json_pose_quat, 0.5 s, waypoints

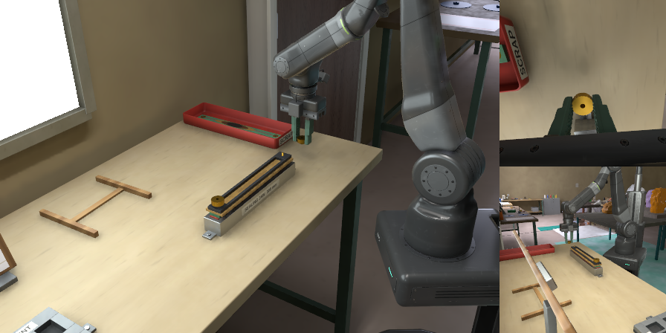R 341 -301 72, 0 0 -100, -80 60 0, 26. Base. Camera 458 975 705, 2 -87 -49, -100 0 -3
{"arm": {"position": [0.341, -0.301, 0.072], "rotation": [0.000, -0.449, 0.894, 0.000], "gripper": 0.026}, "base": [0.000, 0.000, 0.000]}

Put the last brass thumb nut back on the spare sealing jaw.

{"arm": {"position": [0.377, -0.251, 0.103], "rotation": [-0.001, -0.847, 0.532, 0.001], "gripper": 0.000}}
